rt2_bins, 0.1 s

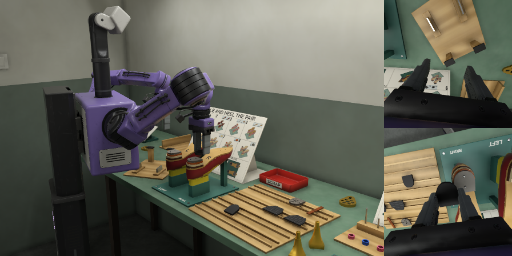R 370 -163 202, 0 -1 -100, -26 97 -1, 39. L 360 260 211, 0 0 -100, -14 99 0, 68. Base. Camera -201 -1442 621, 37 90 -23, 92 -39 -3

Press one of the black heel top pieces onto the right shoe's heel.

0 127 132 124 128 128 128 175 128 128 128 128 128 128 71 128 128 128
